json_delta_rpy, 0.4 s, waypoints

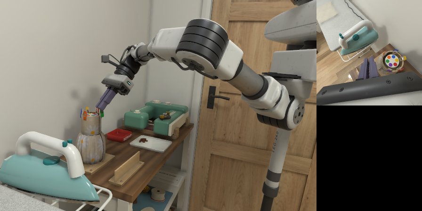R 796 -67 236, 46 44 -77, 69 -72 0, 4. Camera 618 629 401, -2 -98 -21, -100 0 7

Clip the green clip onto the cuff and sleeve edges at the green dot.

{"arm": {"position": {"x": 28.2, "y": -27.9, "z": 0.4}, "rotation": {"roll": 0.0, "pitch": -0.1, "yaw": -5.6}, "grip": 0.03}}
